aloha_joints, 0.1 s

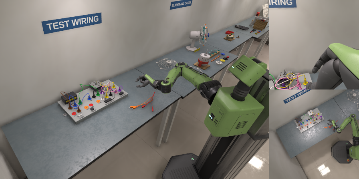R joints -11 80 141 -105 136, 440 -458 208, 72 -32 -62, -4 -91 42, 14, tips 15 26 125, 15 68 125, 6 43 74, -10 40 66. Torso joints 538. Base. Camera 770 549 957, -24 -76 -61, -97 23 9
[-0.185, 1.400, 2.461, -1.833, 2.376, 0.15, 0.015, 0.026, 0.125, 0.015, 0.068, 0.125, 0.006, 0.043, 0.074, -0.010, 0.040, 0.066, 0.538, 0.000, 0.000, 0.000]

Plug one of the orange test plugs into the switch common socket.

[-0.189, 1.404, 2.460, -1.832, 2.383, 0.15, 0.015, 0.026, 0.124, 0.015, 0.068, 0.125, 0.007, 0.044, 0.074, -0.010, 0.040, 0.065, 0.538, 0.000, 0.000, 0.000]
